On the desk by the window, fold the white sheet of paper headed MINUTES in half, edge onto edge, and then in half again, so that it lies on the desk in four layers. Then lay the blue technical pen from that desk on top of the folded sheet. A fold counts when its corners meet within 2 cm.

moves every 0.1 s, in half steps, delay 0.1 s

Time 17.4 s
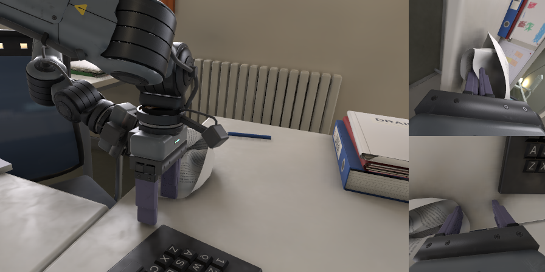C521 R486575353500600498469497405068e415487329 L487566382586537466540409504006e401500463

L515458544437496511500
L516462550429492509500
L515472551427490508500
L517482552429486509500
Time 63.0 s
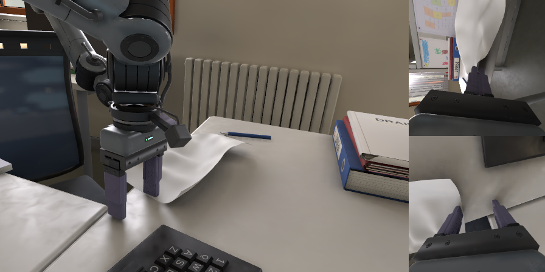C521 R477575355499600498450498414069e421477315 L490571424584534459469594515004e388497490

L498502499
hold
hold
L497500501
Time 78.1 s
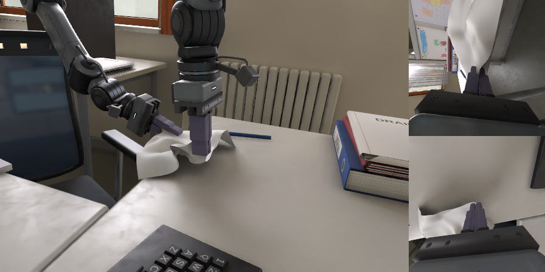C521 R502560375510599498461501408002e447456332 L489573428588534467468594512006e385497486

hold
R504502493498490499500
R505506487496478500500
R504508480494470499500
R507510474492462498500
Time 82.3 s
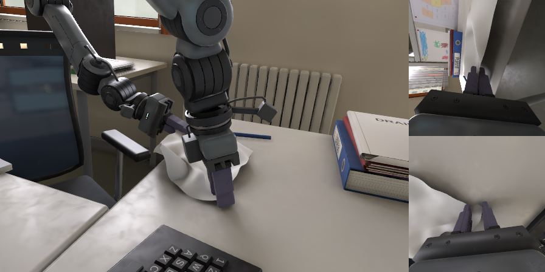C521 R513574360523597506524501403027e445459330 L498571422588534467468594512006e391499482

R512502448498500495508
R509502457498500495500
R505500478
R503500490501500498500
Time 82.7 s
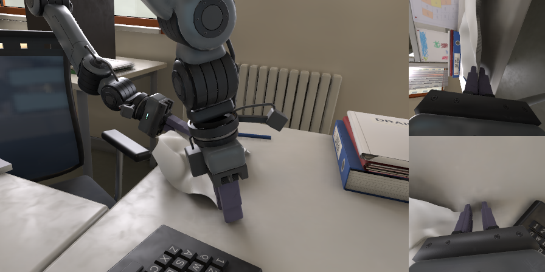C521 R515574351526596506524500403024e444458326 L498571422588534467468594512006e391499482

hold
hold
hold
hold
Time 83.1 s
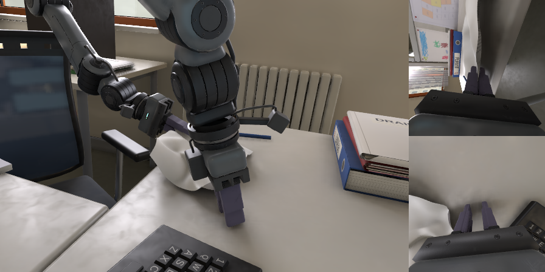C521 R515574350527596507524500403025e443458325 L498571422588534468468594512006e391499482

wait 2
R500478500
R500454500500498500496e507462463
R502438501500494500500
R499434511502490501493
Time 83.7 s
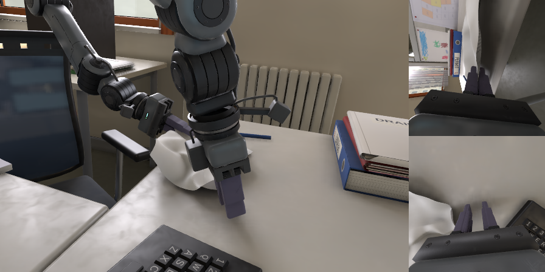C521 R515569350527596507525500403025e444455321 L498571422588534468468594512006e391499482

R491438543500484504500
R481446574496480507500
R475466596496482507500
R470486602497484510500
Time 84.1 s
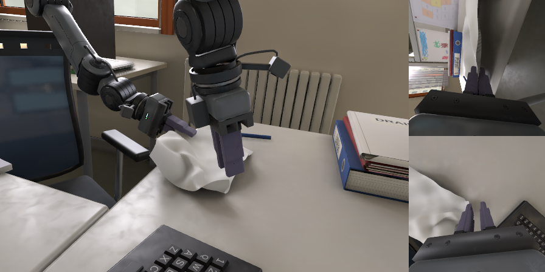C521 R513556358524597509535500406018e447446317 L498571422588534468468594512006e391499482

R462508604497488510500
R459524601495492509500
R465538577496494507500
R476546548497498505500
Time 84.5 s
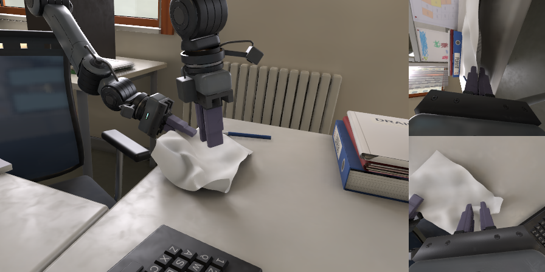C521 R505557381516598508544500410018e451448330 L498571422588534468468594512006e391499482

R486560522497500505500
R494566511
R498558504
R500542500
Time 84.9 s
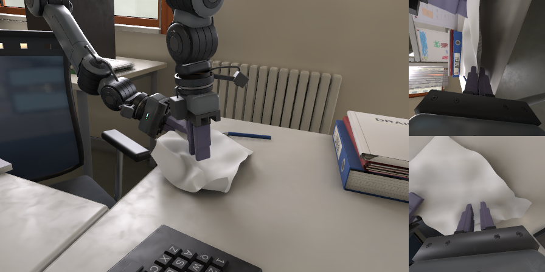C521 R502569388513599506545500411018e449455343 L498571422588534468468594512006e391499482

R504522488
R507510474
R509506462501500498500
R513502450500500496500
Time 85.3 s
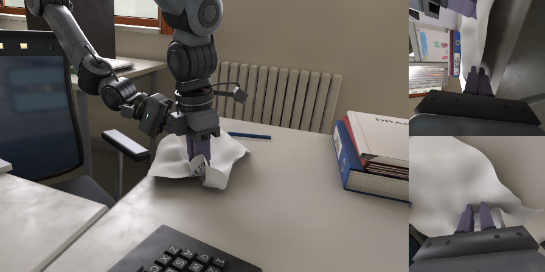C521 R502574387513599507545501411018e448459346 L498571421588534468468594512006e391499482

R517504439500500496500
R519504431
R522504421496502495500
R521506416496502495500
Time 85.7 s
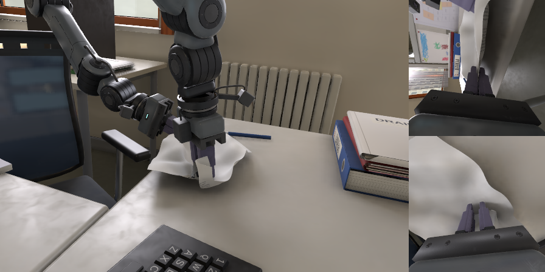C521 R505574379514598511546503411016e447458340 L498571419588534467468594511006e392499481

R512504440500500496500
R511500454
R511500463499500497500
R510502473
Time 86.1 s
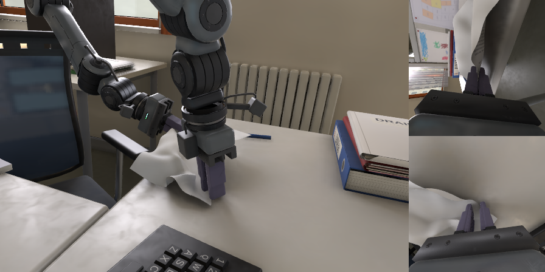C521 R509575365518598509545500411018e447457333 L498571421588534467468594512006e391499482

R503502486
hold
R500490496
R499474497
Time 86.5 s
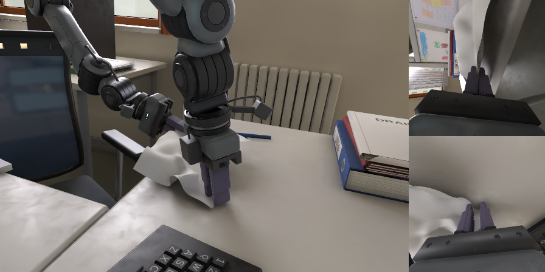C521 R510575362518598510546500411018e446457331 L498571422588534467468594512006e391499482

R501452503500498500500
R498440504498494499500
R493440508496488498500
R487450511496478500511
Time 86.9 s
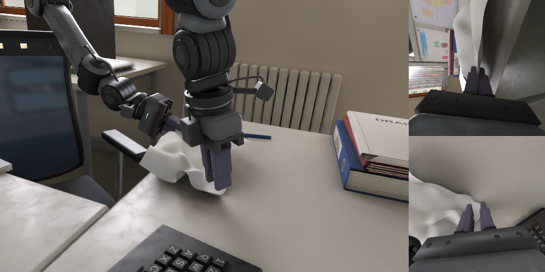C521 R510565362519598509547499412018e448451324 L498571422588534468468594512006e391499482

R472460519489460503500
R454466525482444504524
R442476532480430507500
R435486531480424512525e522458530
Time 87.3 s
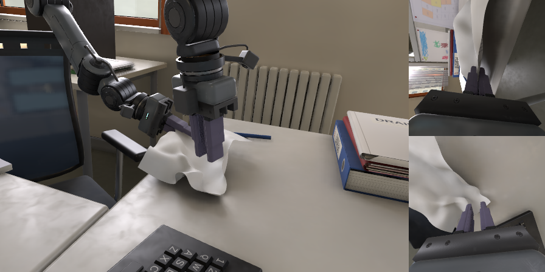C521 R504556366516599506570493429025e450442321 L498571422588534468468594512006e391499482

R442492528486432513500
R456498522493448510500
R476500510496470507500e502500508
R491500504
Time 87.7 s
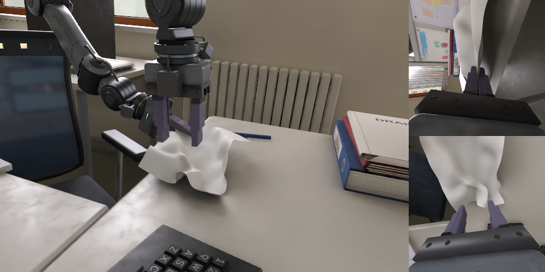C521 R492554372507600501596494473050e454435326 L498571422588534468468594512006e391499482

hold
hold
hold
R505510498503514499495
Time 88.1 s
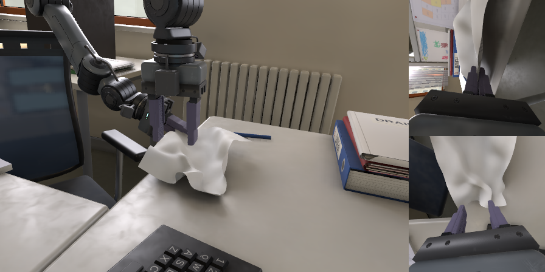C521 R490554372505600500597495477050e454436326 L498571422588534468468594512006e391499482

R512522495506528501492
R513534493507536504500
R515544494505538503496
R511554497504528502500
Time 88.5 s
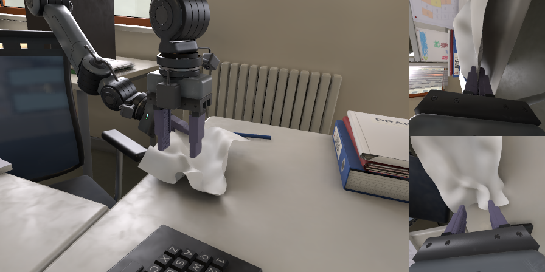C521 R493559371504600503590498457049e452440327 L498571422588534468468594512006e391499482

R507560499504516502511
R505556498502508501500
R506546497500502500505
R506532497
